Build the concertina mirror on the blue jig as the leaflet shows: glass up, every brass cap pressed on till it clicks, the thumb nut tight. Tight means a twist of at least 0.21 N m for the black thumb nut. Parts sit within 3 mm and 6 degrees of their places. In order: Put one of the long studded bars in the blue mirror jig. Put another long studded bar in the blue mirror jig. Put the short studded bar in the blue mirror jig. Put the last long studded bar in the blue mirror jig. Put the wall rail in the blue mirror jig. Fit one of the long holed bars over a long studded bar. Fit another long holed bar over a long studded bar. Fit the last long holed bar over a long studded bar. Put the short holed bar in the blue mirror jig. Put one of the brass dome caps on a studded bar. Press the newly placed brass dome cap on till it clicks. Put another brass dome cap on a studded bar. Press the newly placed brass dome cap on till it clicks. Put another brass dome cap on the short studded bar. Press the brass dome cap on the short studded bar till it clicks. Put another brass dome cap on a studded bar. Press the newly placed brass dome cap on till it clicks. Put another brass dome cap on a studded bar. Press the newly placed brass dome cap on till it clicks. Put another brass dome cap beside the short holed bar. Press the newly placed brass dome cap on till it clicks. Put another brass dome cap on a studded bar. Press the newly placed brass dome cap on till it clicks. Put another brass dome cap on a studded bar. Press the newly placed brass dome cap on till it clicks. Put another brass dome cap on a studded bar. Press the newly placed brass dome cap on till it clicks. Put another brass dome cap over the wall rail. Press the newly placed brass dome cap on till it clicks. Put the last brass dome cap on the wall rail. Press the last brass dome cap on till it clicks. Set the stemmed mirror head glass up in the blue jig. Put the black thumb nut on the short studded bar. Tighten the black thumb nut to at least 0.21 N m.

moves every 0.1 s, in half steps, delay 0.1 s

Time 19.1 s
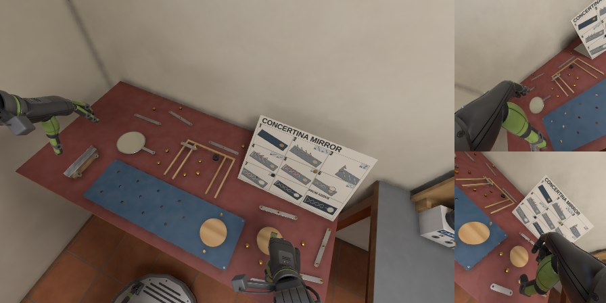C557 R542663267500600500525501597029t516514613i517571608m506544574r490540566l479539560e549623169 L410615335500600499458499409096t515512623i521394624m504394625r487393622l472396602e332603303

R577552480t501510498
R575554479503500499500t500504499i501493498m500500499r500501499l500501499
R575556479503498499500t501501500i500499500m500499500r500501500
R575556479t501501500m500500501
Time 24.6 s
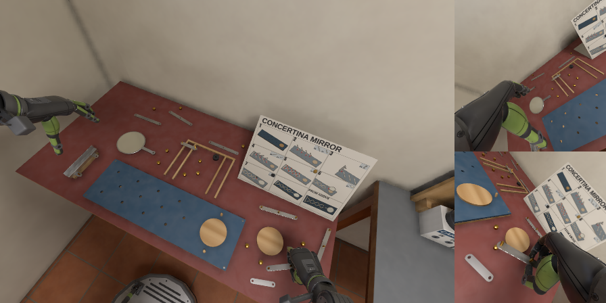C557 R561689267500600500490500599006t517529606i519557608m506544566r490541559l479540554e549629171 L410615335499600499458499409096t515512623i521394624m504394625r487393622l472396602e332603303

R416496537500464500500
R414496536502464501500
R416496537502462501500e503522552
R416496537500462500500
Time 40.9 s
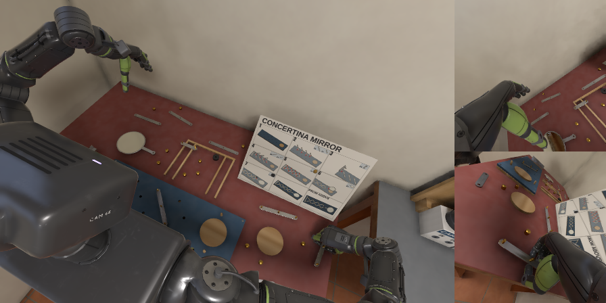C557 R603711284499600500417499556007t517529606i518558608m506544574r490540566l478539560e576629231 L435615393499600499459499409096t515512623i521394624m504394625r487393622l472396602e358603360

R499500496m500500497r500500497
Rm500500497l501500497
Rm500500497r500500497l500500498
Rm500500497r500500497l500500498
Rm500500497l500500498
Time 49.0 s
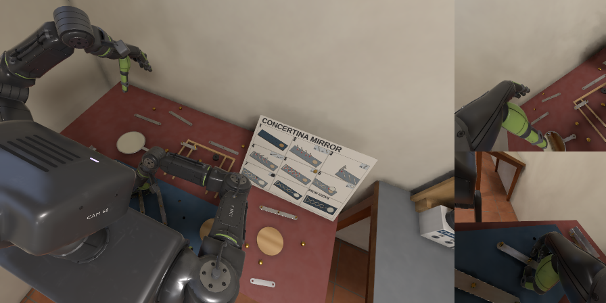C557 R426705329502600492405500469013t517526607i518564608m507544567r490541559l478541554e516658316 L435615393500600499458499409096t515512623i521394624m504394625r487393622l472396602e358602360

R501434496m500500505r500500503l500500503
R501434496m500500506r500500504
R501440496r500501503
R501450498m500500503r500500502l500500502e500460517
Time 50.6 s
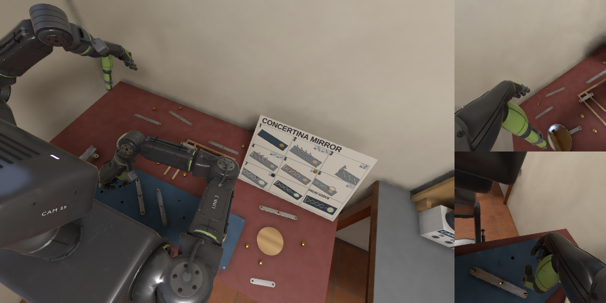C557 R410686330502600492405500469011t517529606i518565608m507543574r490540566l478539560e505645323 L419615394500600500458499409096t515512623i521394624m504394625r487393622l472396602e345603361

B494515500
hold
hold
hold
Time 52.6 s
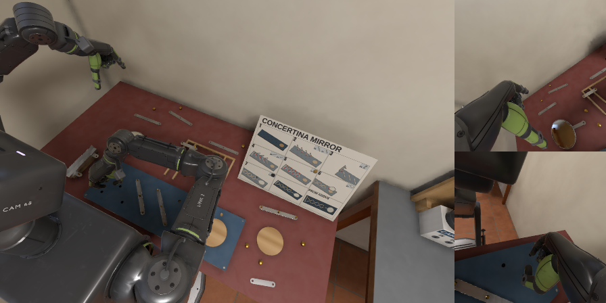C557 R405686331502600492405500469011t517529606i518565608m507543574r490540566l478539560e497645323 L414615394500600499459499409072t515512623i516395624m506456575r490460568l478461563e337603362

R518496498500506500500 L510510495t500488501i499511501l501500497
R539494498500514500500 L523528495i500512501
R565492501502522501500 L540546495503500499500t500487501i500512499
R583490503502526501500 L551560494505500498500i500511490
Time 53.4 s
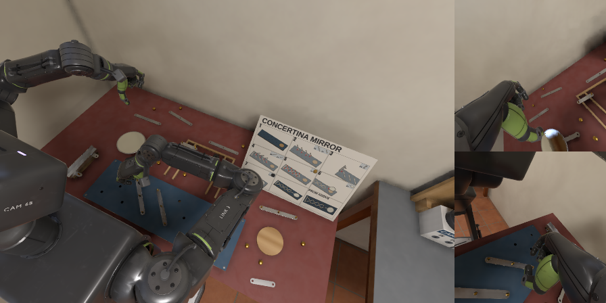C557 R431683332499600494400499499011t517529606i518565608m507543574r490540566l478539560e522644312 L429635394501600503459503409038t516493622i516422609m506457574r490460566l479461560e343609366

R607486503503536499500e584478421 L561580494505500498500t501490487i501505500e542526519
R607488503503536499500e576482414 L561580494505500498500t501489494i501505500
R607488503500536500500e566482411 L561580494505500498500t501490498i500503500
R605488502500536500500 L561580494505500498500t500498499i501506498r500499499
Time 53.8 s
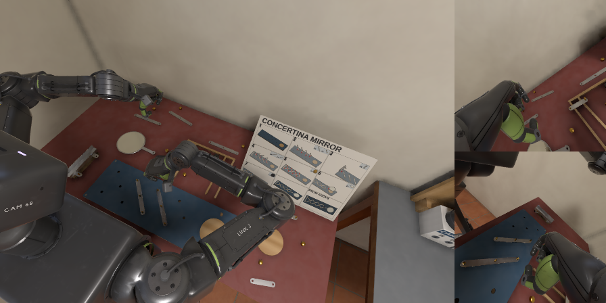C557 R454681333499600496404500526011t517529606i518565608m507543574r490540566l478539560e540640295 L442653393502600506458507409021t516480607i517430608m506457574r490460566l479461560e353615371

R604488498501536498500 L561582494505500498500t500505500i500501500r500499500
R605488489501536498500 L560580493505500498500t500500499
R603486478501536498500 L560580493505500498500t500498500
R598486466501536498500 L557582494505500498500
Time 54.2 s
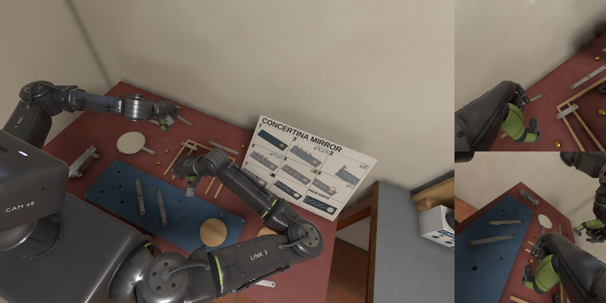C557 R477678333497600497414500552011t517529606i518565608m507543574r490540566l478539560e552636274 L456671392504600509459510410019t517479607i517432608m506457574r490459566l479461560e365624374

R593486451501536498500 L553584495506500496500t500498499i500503499e551546499
R588486441501536498500 L544588496506500496500t501490497i502510496m500500498r500500498l500500498e546546495
R583486436501536498500 L531584496t500499500i500501500m500499500r500501500l500500499e532546492
R581486435501536498500 L516574497503500497500t500500501i499497501l500500501e520544490
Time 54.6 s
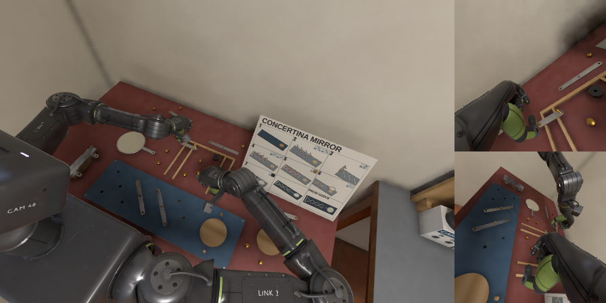C557 R497676322498600498431500573011t517529606i518565608m507543574r490540566l478539560e557629247 L467690391506599513459514410010t517472605i518438606m506457573r490459565l479461559e376634374

R581486437501536498500 L504560499t500503502i499494502m500500501r500500501l500500501e511534491
R579486436501538498500 L500548500503500499500
R579486436499536497500 L498528499
R581488435499536497500
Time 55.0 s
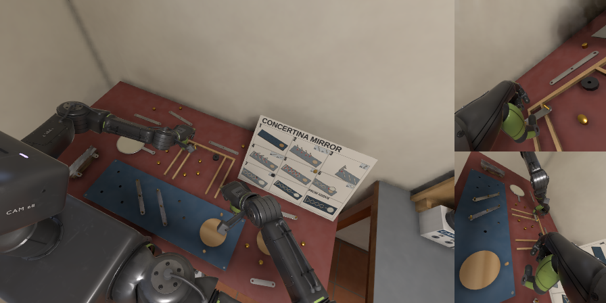C557 R515673308498600500454499589011t517529606i518565608m507543574r490540566l478539560e551619219 L469702391506599514459515410014t517474607i517432608m506457574r490460566l478461560e380642372

R575488441501532498500e444466417
R564490450501528498500
R549490462499522497500
R536492468498518499500
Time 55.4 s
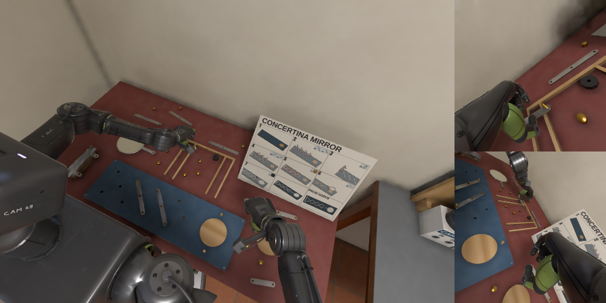C557 R531671296500600501475499597011t517529606i518565608m507543574r490540566l478539560e539611201 L469703391507599514459516410014t517474607i517432608m506457574r490460566l478461560e380643372

R522494480
R507496492501504498500 L498498499
hold
hold
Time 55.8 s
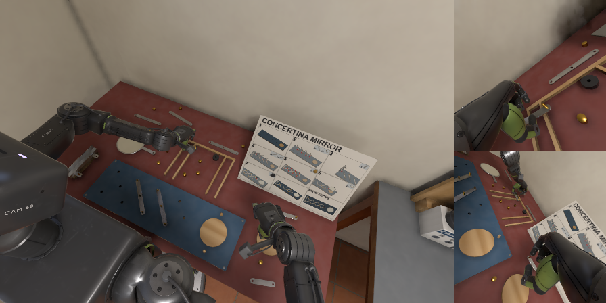C557 R535670293500600501482500598011t517529606i518565608m507543574r490540566l478539560e535609196 L469703391506599514459516410014t517474607i517432608m506457574r490460566l478461560e380643372

hold
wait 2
R493498502 L494496498
hold
hold
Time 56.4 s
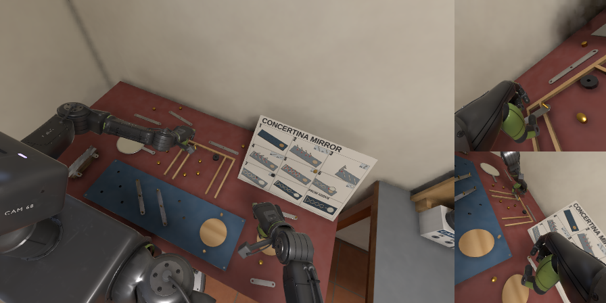C557 R535670294500600500482500598011t517529606i518565608m507543574r490540566l478539560e535609197 L468703391507599514459516410014t517474607i517432608m506457574r490460566l478461560e380643372

hold
L494512500
L492526499
L494530500
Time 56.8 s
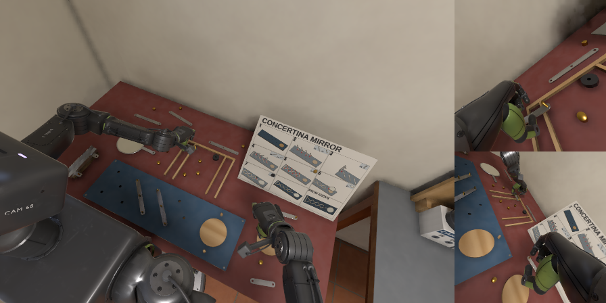C557 R535670294500600500482500598011t517529606i518565608m507543574r490540566l478539560e535609197 L468705391506599514459516410014t517474607i517432608m506457574r490460566l478461560e379643372

R496498499 L496524501
L496518499
L496512499
hold
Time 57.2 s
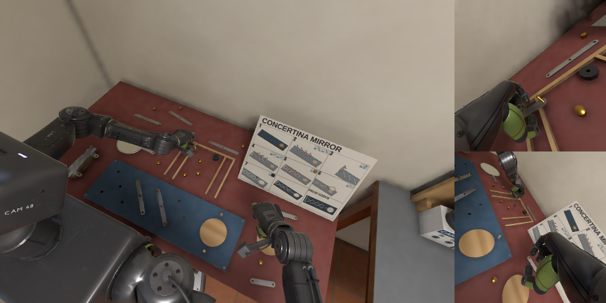C557 R535670294500600500482500598011t517529606i518565608m507543574r490540566l478539560e535609197 L467710391506599514459516410014t517474607i517432608m506457574r490460566l478461560e379646371

hold
Lt500495500i500505500
hold
Li500505500
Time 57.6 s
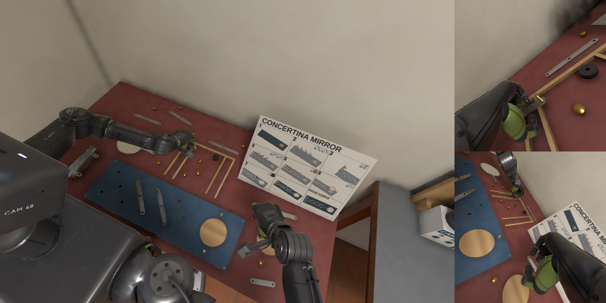C557 R535670294500600500482500598011t517529606i518565608m507543574r490540566l478539560e535609197 L467710391507599514459516410011t517472607i517434608m506457574r490460566l478461560e379647370

Li501505500
Li501505500
Lt501498500i501505500
Lt501497500i500501500
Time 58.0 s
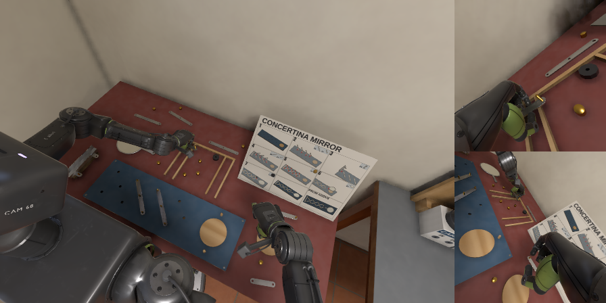C557 R535670294500600500482500598011t517529606i518565608m507543574r490540566l478539560e535609197 L467710391507599514459516410006t517469607i518440608m506457574r490460566l478461560e379647370

Lt500500499i500502499
Lt500498498i500503498m500500498r500500497l501500498
Lt500499498m500500497
Lt500497498i500504498r500500497l501500497
Li501504499m500500497r500500497
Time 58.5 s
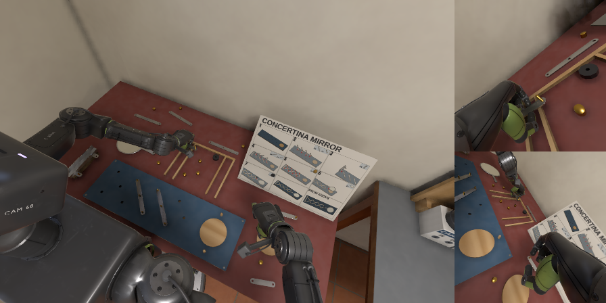C557 R535670294500600500482500598011t517529606i518565608m507543574r490540566l478539560e535609197 L467710391507599514459516410004t517468606i518441608m506457572r490460564l479461558e379647370

Lt500498499m500500497r500500497l500500498
Lm500500497l500500498
L498490499m500500497r500499498l500499498
L498480499
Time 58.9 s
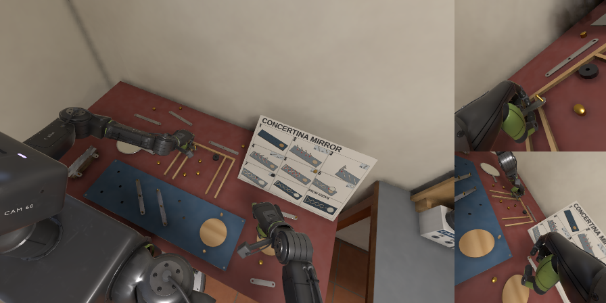C557 R535670293500600500482500598011t517529606i518565608m507543574r490540566l478539560e535609197 L467710391507599514459516410003t518467606i519441608m506457568r490460561l479461556e379647370

L498464499
L497448497500502500500e499470510
L498428489500506500500m500499500r500499499l500500499e494460513
L499418472497512501500e487456513
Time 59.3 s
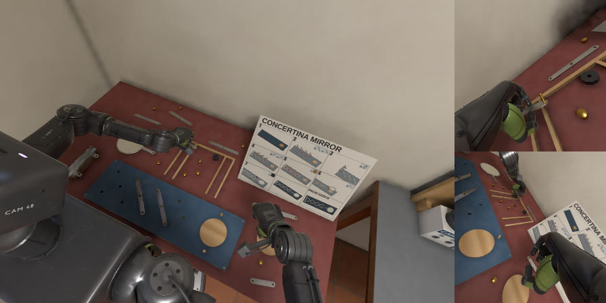C557 R535670294500600500482500598011t517529606i518565608m507543574r490540566l478539560e535609197 L467704391507599514458516410003t518467606i519441609m506457567r490459560l479460554e378643372

L498428444495520502500e486462510
L495450416495526502500e492474506
L496474399495528502500e501488503
L497488391495528502500e511500499
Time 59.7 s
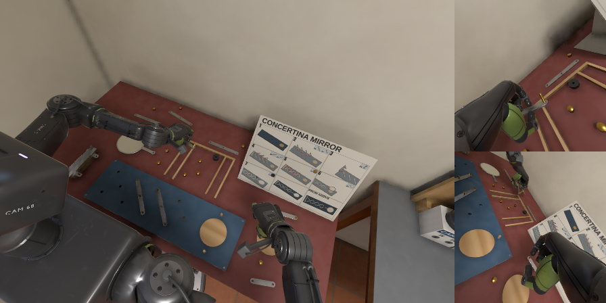C557 R535670294500600500482500598011t517529606i518565608m507543574r490540566l478539560e535609197 L467689380507599511446513417003t518467606i519441609m506456567r490458559l478460553e376636374

L498498389496528505500e519504500
L498500389496530505500e528502499
L497500391496530505500
L497498391494528504500t499500500i500504497
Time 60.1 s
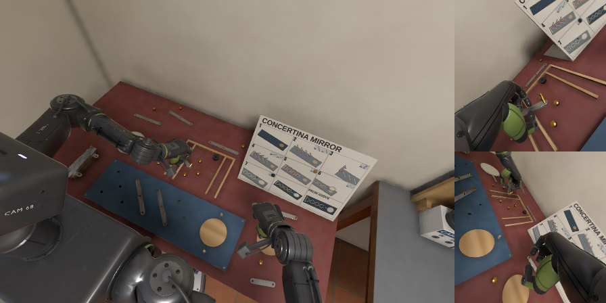C557 R535670293500600500482500598011t517529606i518565608m507543574r490540566l478539560e535609197 L467688356506600507430509430003t518467606i519441609m506456567r490458559l478460553e379636374

L497498391494528504500
L497500391496528505500e556508492
L497510391496528505500e564512486
L499522398496528505500e562522481
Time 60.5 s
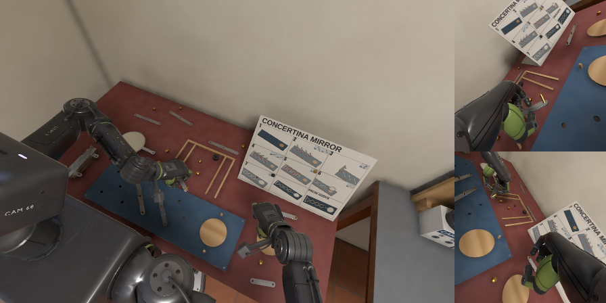C557 R535670293500600500482500598011t517529606i518565608m507543574r490540566l478539560e535609197 L467688333504600503416505446004t518467606i518441608m506456567r490458559l478460553e389638372

L499540423498526506500
L497550453499520504500
L497552478497514501500
L498542493498508499500
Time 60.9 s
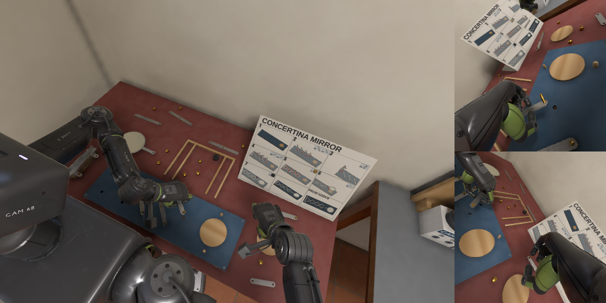C557 R535670293500600500482500598011t517529606i518565608m507543574r490540566l478539560e535609197 L468696316500600501407501462004t518467606i518441608m506456567r490458559l478460553e398644369

L498524499
hold
L498498499500500500500
hold
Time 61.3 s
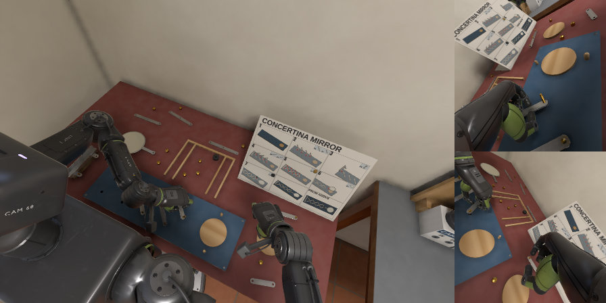C557 R534670294500600500482500598011t517529606i518565608m507543574r490540566l478539560e535609197 L468703315500600500406500465004t518467606i518441608m506456567r490458559l478460553e397648368

hold
L497500501495500496500
L499500502492500493500
L499502504489500490500e473502505
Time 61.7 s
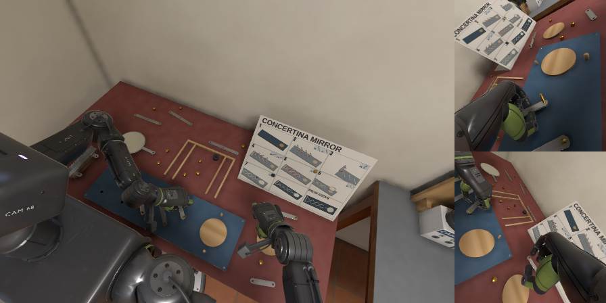C557 R535670293500600500482500598011t517529606i518565608m507543574r490540566l478539560e535609197 L468703315501600499406501466004t518467606i518441608m506456567r490458559l478460553e396648368

L501504504487500489500
L501504504485500488500
L501502503486500487500
L499504502486500487500
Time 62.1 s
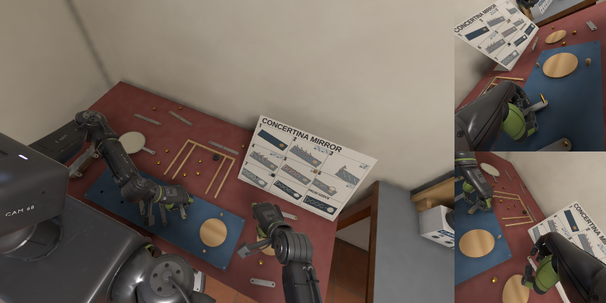C557 R535670293500600500482500598011t517529606i518565608m507543574r490540566l478539560e535609197 L469704315509599489406504465004t518467606i518441608m506456567r490458559l478460553e389649369

L499504504487500489500
L499504504489500490500
L499502502491500490500
L498500499494500494500
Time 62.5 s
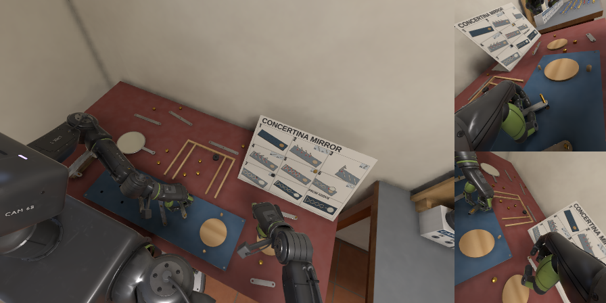C557 R535670293500600500482500598011t517529606i518565608m507543574r490540566l478539560e535609197 L469705316517597480407509465004t517467606i518441608m506456567r490458559l478460553e381652368

hold
hold
L498498499501500496500
L496500499502500494500
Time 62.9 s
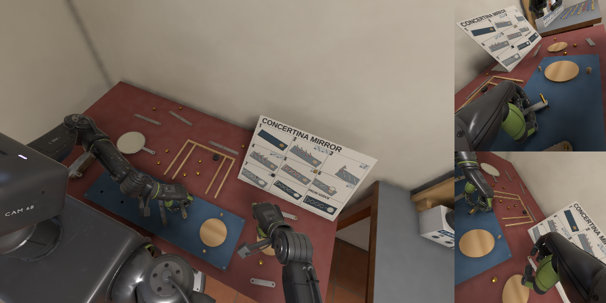C557 R535670293500600500482500598011t517529606i518565608m507543574r490540566l478539560e535609197 L469705316520595477407511464004t517467606i518441608m506456567r490458559l478460553e378653368

L496500499503500491500
L494500498504500489500
L494500498503500491500
L496500499503500492500
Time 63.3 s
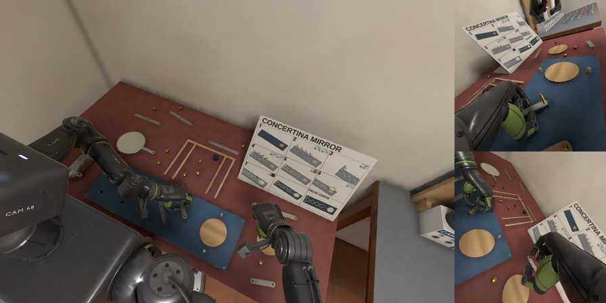C557 R535670293500600500482500598011t517529606i518565608m507543574r490540566l478539560e535609197 L469705316525595480408517465004t517467606i518441608m506456567r490458559l478460553e375656367

L498502499
L496504499
L496504501
L497502501i501503498
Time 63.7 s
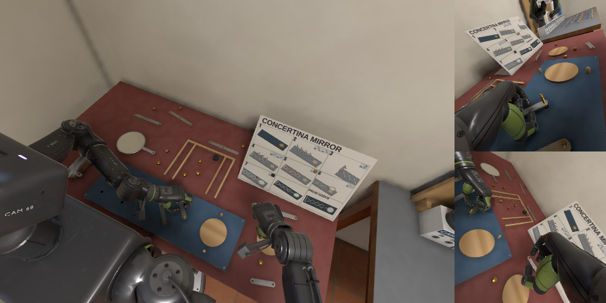C557 R535670293500600500482500598011t517529606i518565608m507543574r490540566l478539560e535609197 L469706315528594481409520465004t517467606i518441608m506456567r490458559l478460553e374658366

Li500501499
L498500499t500501500i500499500
Lt500504500i499497500
Lt500505500i500495500
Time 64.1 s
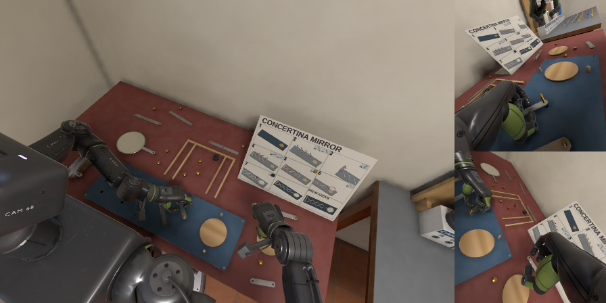C557 R535670293500600500482500598011t517529606i518565608m507543574r490540566l478539560e535609197 L469706315528594481409520465004t517467606i518441608m506456567r490458559l478460553e373658365

hold
Lt500504501i500498500
hold
L496500499t499503501
